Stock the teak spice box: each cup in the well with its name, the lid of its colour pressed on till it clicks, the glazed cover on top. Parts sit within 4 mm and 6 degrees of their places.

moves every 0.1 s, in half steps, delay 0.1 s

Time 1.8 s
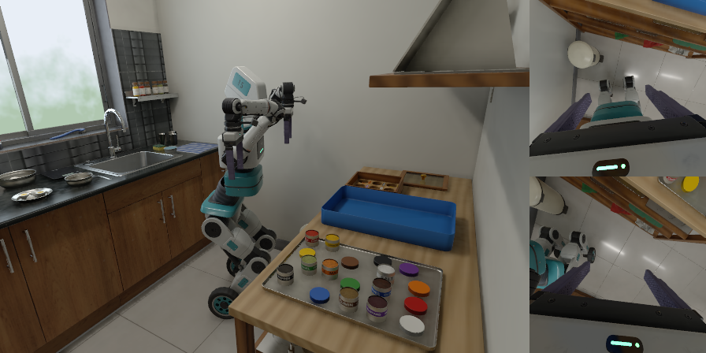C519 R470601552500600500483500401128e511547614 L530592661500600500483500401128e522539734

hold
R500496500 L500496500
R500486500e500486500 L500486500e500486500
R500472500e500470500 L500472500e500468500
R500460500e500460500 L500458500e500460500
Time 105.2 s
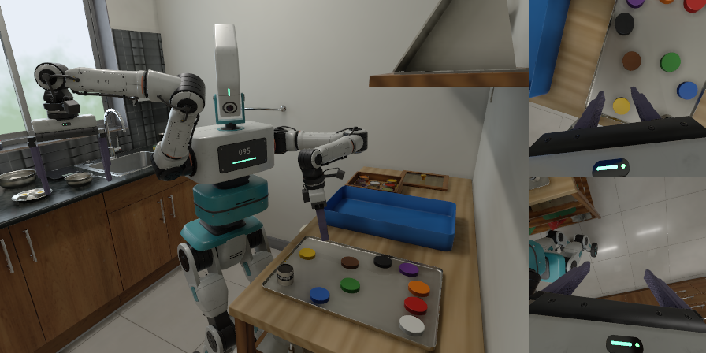C519 R381569439500600500421500439128e453515456 L546635481519598499492501400062e584568537

L422504428499506502500
L422504428499508502500
L425504427497508501500
L426504428497506501500
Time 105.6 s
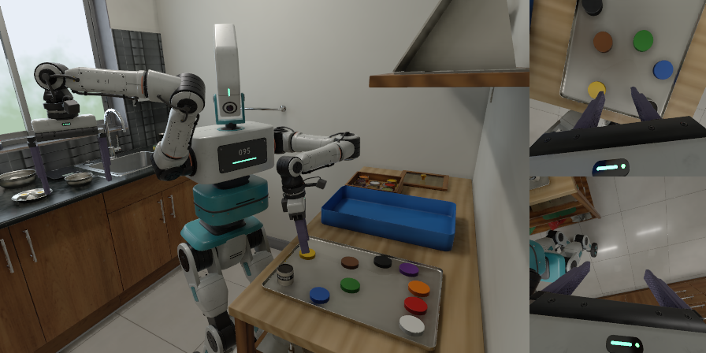C519 R381569439500600500421500439128e453515456 L528636465518598499487501401062e571569517

L436504435499506502500
L453504446
L476502468497502501500
hold
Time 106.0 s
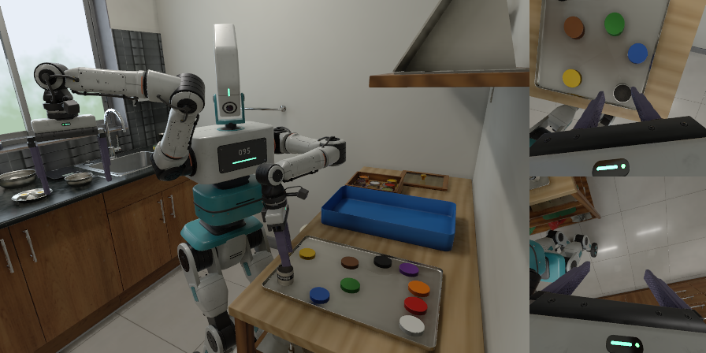C519 R381569439500600500421500439128e453515456 L514637450518598498483501401062e555569504

hold
hold
L503524499
L503548499
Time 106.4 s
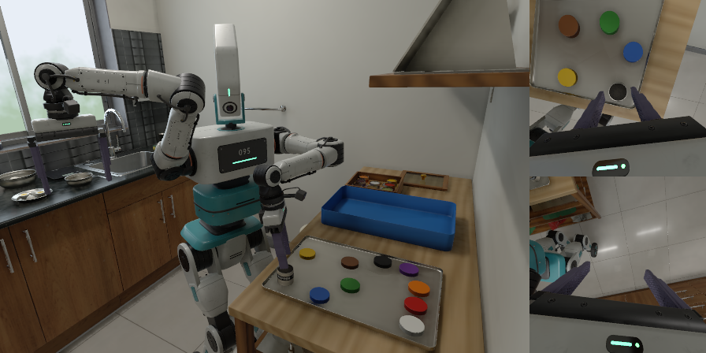C519 R381569439500600500421500439128e453515456 L513637450517598497483500401062e555569505

L503554499
L502546501500500500483
L500528500
L500510500
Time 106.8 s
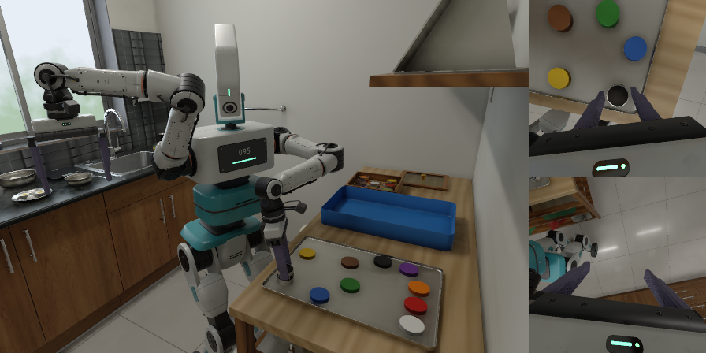C519 R381569439500600500421500439128e453515456 L514648450518598497483500401062e555575505

hold
hold
hold
hold
hold
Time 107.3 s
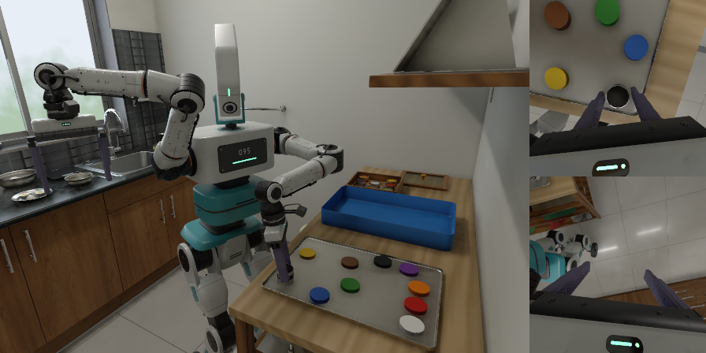C519 R381569439500600500421500439128e453515456 L514649450517598497483500401062e555575505

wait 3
L500500500500500500494
hold
L499500502
hold
hold
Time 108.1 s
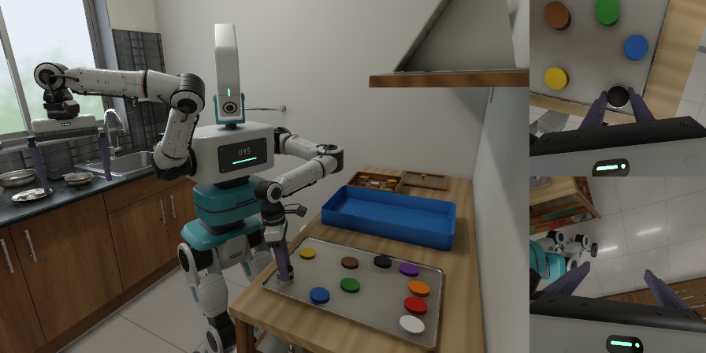C519 R381569439500600500421500439128e453515456 L514649450517598497483500401049e555575505

hold
L500468500
L501434503
L505410509500498500500
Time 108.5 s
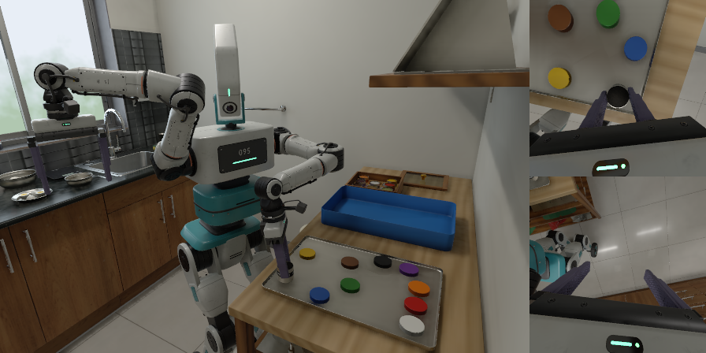C519 R381569439500600500421500439128e453515456 L514644450517598497483500401049e556574505

L514408518500494500500
L535432542500490500500
L558462567502490501500
L572484576502490501500
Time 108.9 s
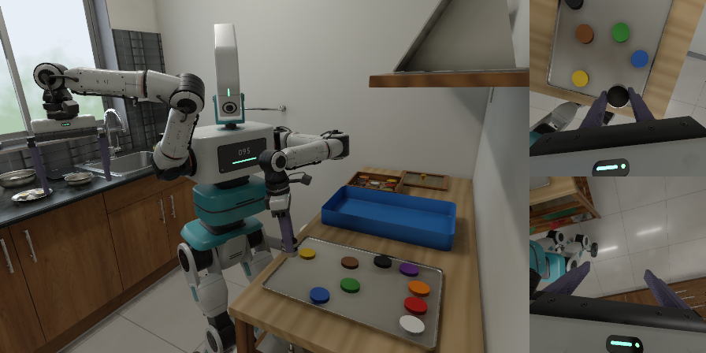C519 R381570439500600500421500439128e453515456 L519627457517598497488499401049e561565509

L573496578503490499500
L573502578503490499500
L574502577501490498500
L576502577500490500500
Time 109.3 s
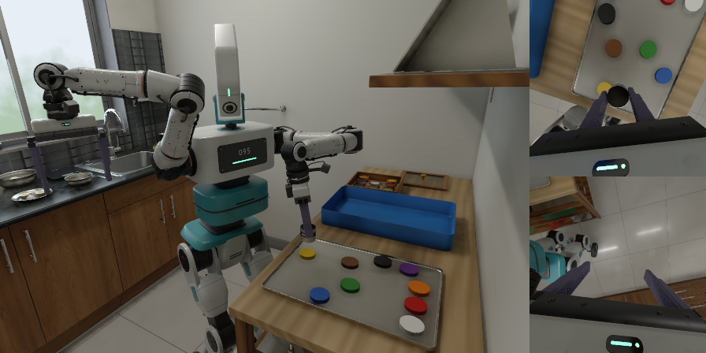C519 R381569439500600500421500439128e453515456 L536626474518598498495499400049e577564525

L576500577502490501500
L576500577503490499500
L573502578503490499500
L573500578503490499500
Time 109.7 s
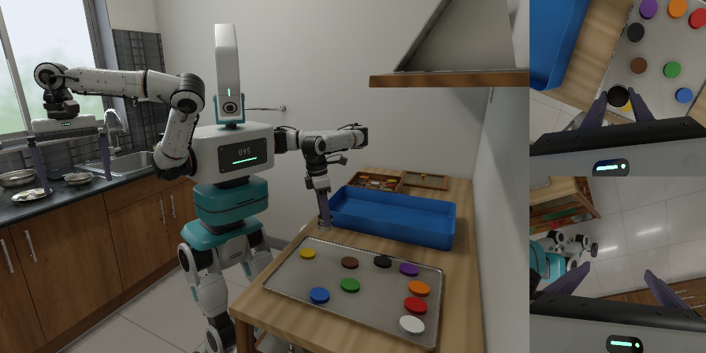C519 R381569439500600500421500439128e453515456 L552626491518598500503499400049e588566546

L573500578502488501500
L572500580500488500500
L569500581501490498500
L569498581503490499500e491502609
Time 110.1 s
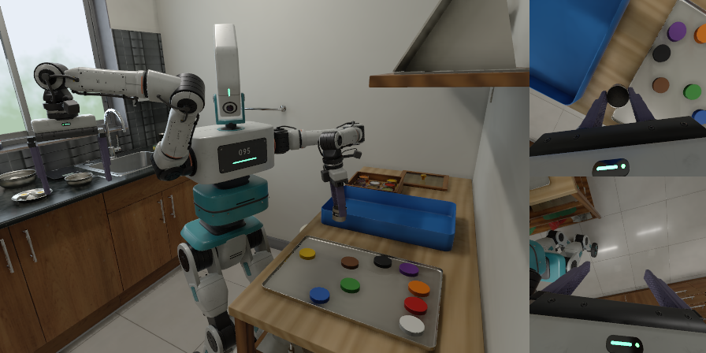C519 R381569439500600500421500439128e453515456 L568626509517599501511499401049e592568571

L569498581503490499500e483502612
L568500583501490498500
L566500584501490498500
L563500585501490498500
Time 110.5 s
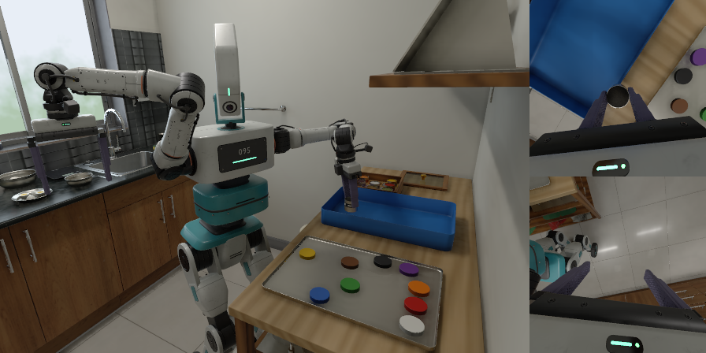C519 R381569439500600500421500439128e453515456 L585626530517598503520499402049e586570602

L562500586501490498500
L561498588502490501500
L560498590502490501500
L559500589501490498500
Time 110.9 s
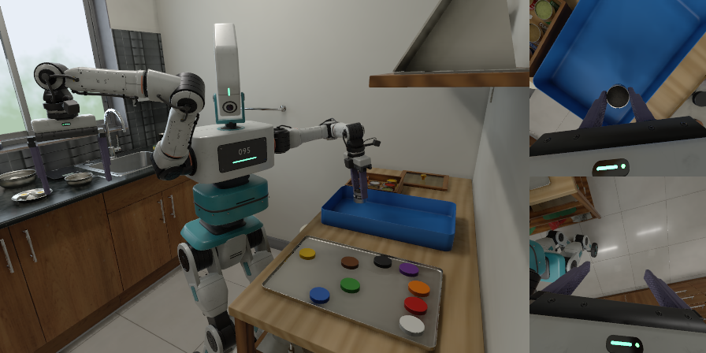C519 R381569439500600500421500439128e453515456 L597626547516599504526500403049e578571616

L556500590501490498500e451510554
Re499502502 L553498591501490498500e453514546
L552498593501490498500
L551500595501490498500
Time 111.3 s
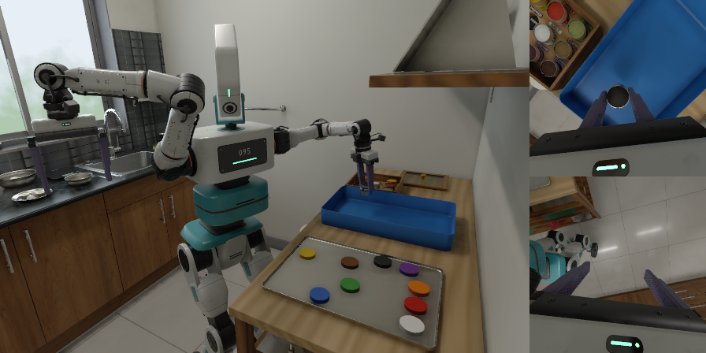C519 R381569439500600500421500439128e453516456 L610626567516599505533499406049e566573629

L551500595503490499500
L550498594500490500500e471508519
L548500593500490500500
L547502595501490498500
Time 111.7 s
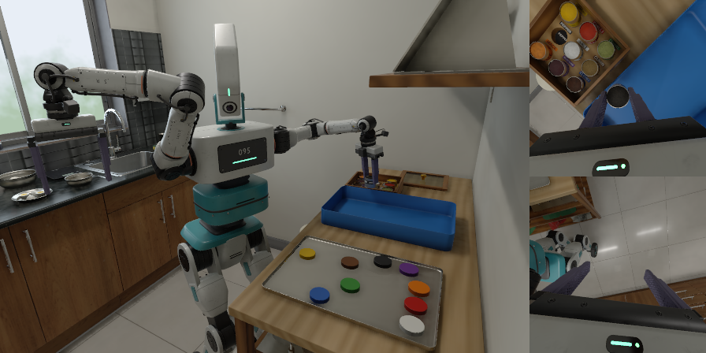C519 R381569439500600500421500439128e453515456 L622626591515599506541499409049e557575636

L548502597503490499500
L547504595501490498500e494500504
L547506595501488498500e500504500
L546506596501488498500e504504497
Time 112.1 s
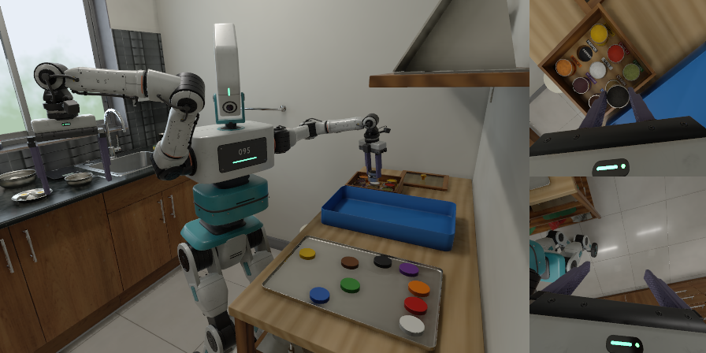C519 R381569439500600500421500439128e453515456 L632627613515599507548499413049e555575637

L547506595503490499500
L550506594503490499500
L549506591501490498500
L544506578502492496500
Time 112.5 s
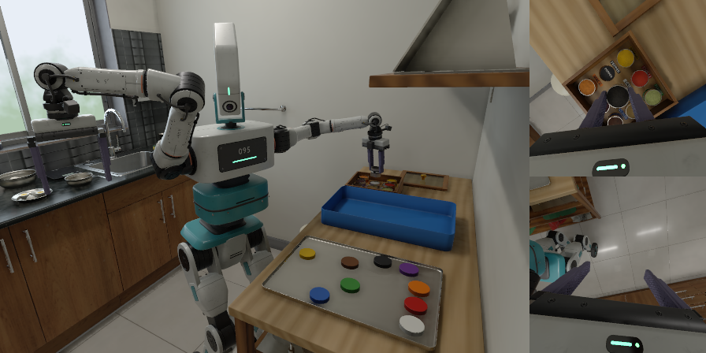C519 R381569439500600500421500439128e453515456 L641629631514599508554500416049e558574636

L537504561504494497500e531500477
L523502534503496499500
hold
hold
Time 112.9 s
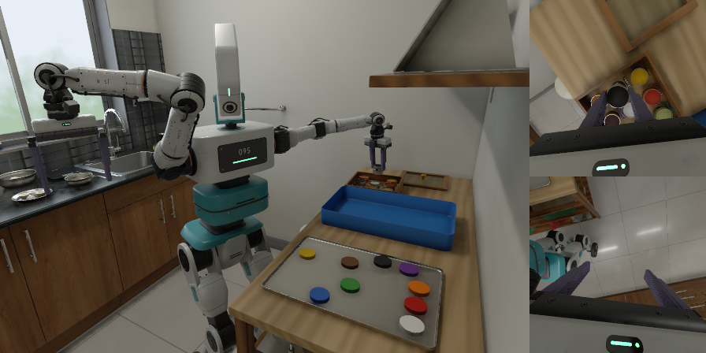C519 R381569439500600500421500439128e453515456 L648630643514599510558500418049e564573631

hold
hold
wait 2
L503498499
hold
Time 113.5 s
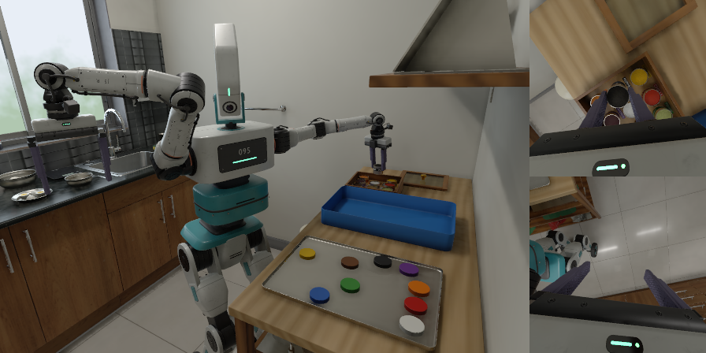C519 R381569439500600500421500439128e453515456 L648630642514598510558500418049e564573631

L501500498
hold
hold
L499528502
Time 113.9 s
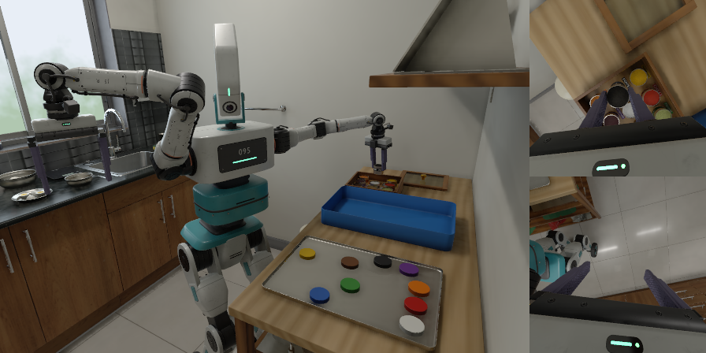C519 R381569439500600500421500439128e453515456 L648630642514598510558500418049e564573631

L499558502
L499566502
L500558500
L500546500
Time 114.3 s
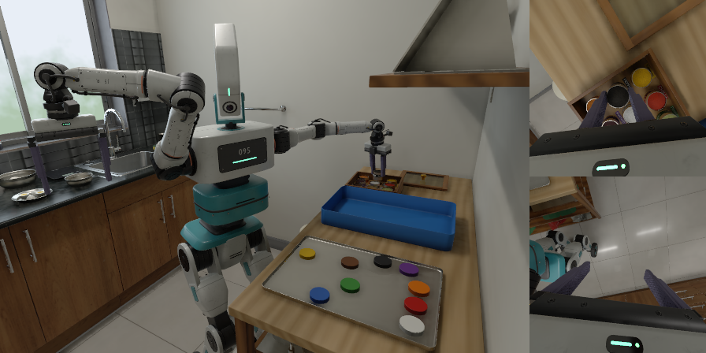C519 R381569439500600500421500439128e453515456 L648642642514598510558500418049e563574631

L500534500500500500510
L500520500500500500507
hold
hold
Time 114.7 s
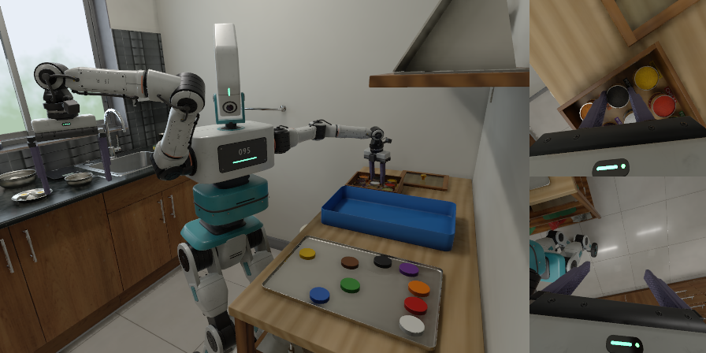C519 R381569439500600500421500439128e453515456 L648648643514598510558500418052e564574631

L500500500
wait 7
L499500502
hold
hold
